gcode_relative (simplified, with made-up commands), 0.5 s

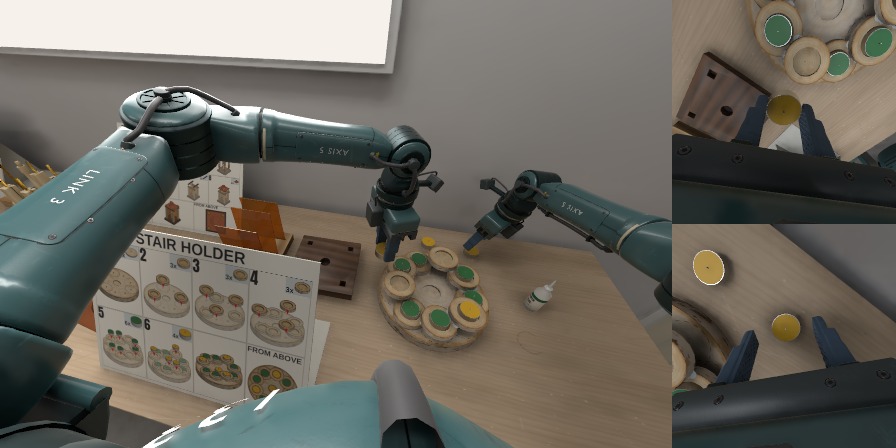R 653 -261 56, 17 18 -97, 72 -70 0, 62. L 470 -11 167, -1 0 -100, -91 -41 1, 36. Base. Head 12 42. Camera 111 17 547, 72 15 -67, 20 -98 0

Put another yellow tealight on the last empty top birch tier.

T2 G91 G1 X-10.5 Y-38.3 Z-55.4 A-0.2 B-0.3 C0.8 S25.4
